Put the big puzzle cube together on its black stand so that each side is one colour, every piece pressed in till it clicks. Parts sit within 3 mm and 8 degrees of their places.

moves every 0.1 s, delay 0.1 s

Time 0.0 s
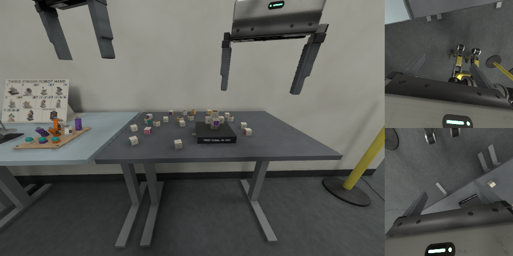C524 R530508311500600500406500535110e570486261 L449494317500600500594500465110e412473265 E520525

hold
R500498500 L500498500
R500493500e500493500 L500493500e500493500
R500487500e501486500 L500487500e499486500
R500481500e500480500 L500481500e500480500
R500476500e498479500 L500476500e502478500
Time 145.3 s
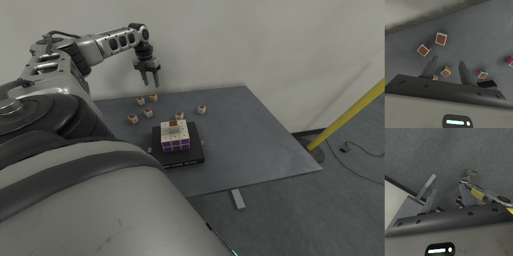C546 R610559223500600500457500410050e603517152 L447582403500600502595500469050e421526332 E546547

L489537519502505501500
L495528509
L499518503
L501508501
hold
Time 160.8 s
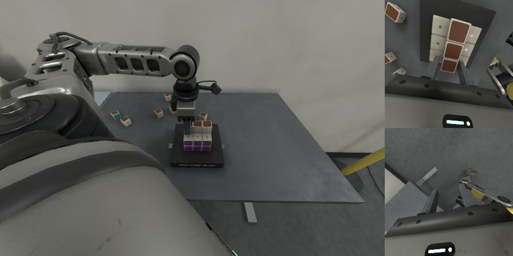C546 R610559223500600500457500410050e603517152 L495581326500600500499500400044e424526334 E546547

L485477507500504500500
L469488515500507500506
L455496522500510500500
L448499526500512501500
L446500527500513501500e464507459
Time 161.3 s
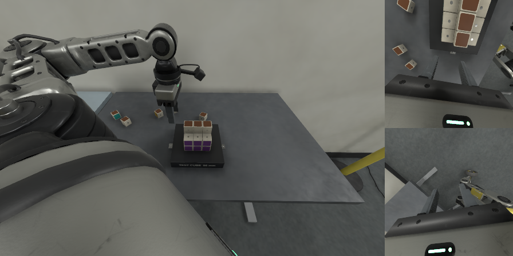C546 R610559223500600500457500410050e603517152 L481572334500600500486500401050e412526325 E546547

L446500526500513500500e470508460
L446500526500513500500e475509463
L446500527501513501500e483507470
L445502527501513501500
L445503527500513501500
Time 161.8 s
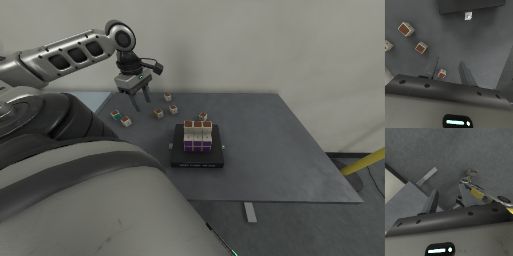C546 R610559223500600500457500410050e603518152 L454572347500600500465500406050e397531305 E546547

L446505527500513501500
L446508527501513500500e496503489
L446512527501513500500e497503492
L447517527501513501500e499499498
L450524526501513501500e501499503
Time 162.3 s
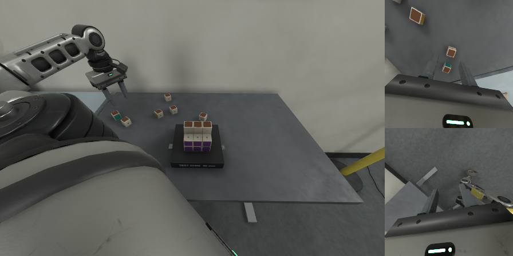C546 R610560223500600500457500410050e603517152 L421577362501600500442500418050e393532297 E546547

L455530524500512501500e503503506
L467534518501510501500e503502507
L480534512501507501500e503503506
L491526506501504501500e502502504
L498517503
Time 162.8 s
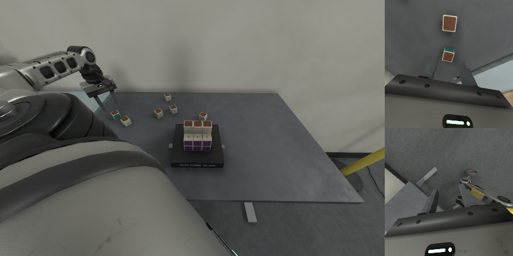C546 R610559223500600500457500410050e603518152 L403593371500600500429500430050e394533299 E546547

L500509501
L501503501500500500500
hold
L500500500
L500502500
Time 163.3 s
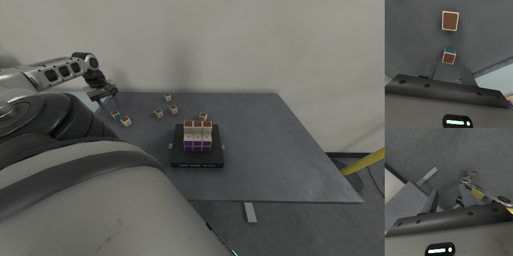C546 R610559223500600500457500410050e603518152 L403596371500600500428500430050e394533300 E546547

L501512500
L501522500
L501521501
L501514501
L500508500
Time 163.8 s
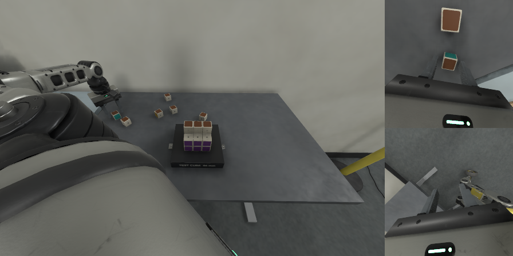C546 R610559223500600500457500410050e603518152 L403604372500600500428500431050e395533302 E546547

L500504500500500500470
hold
L500500500
hold
L500498499
L501486499500497500500
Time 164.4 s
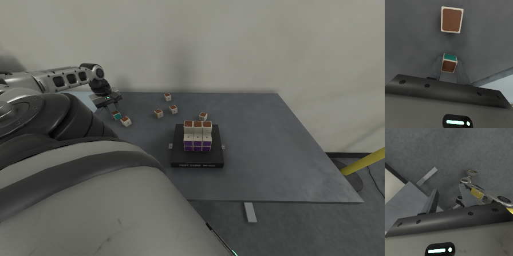C546 R610559223500600500457500410050e603518152 L403606372500600500428500431030e395533302 E546547

L504471498500492500500
L515459495500484500500e496498491
L526454491500477500500e497498494
L534459488500473500500e498500495
L539466486500472500500
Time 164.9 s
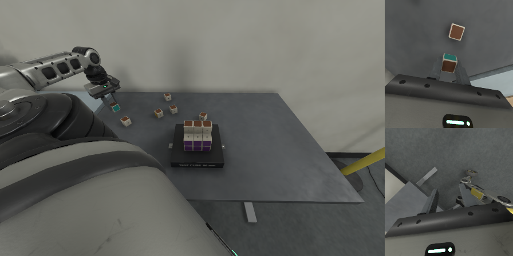C546 R610559223500600500457500410050e603517152 L409589369500600501445500416030e394532299 E546547

L541472486499472500500
L543476485499472499500
L544480485500471499500
L545483485500471499500
L545486484499472499500e507500515
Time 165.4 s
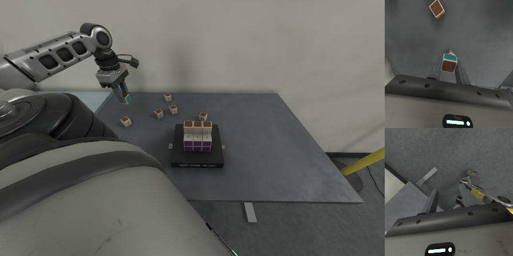C546 R610559223500600500457500410050e603518152 L431575362499600501495501400030e394531300 E546547

L545488484499472500500e510500520
L545490485499471500500e511498521
L544492485500471499500e512496521
L545493484500472499500e515495523
L545495484499472500500
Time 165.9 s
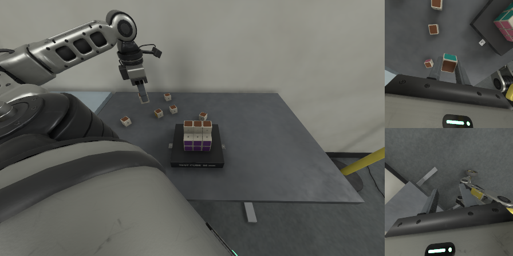C546 R610559223500600500457500410050e603517153 L456568353500600501547501412030e400530311 E546547

L545497484499471500500
L545498484500471499500
L545499484500471499500
L546499484500470499500
L547500484500470500500
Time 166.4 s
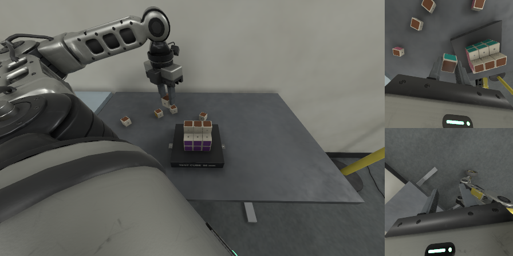C546 R610559223500600500457500410050e603517153 L480566344500600500585500447030e412526326 E546547

L546500484500470500500
L541500486500474499500e536491520
L533501488500479499500
L518505493500487499500
L505510498
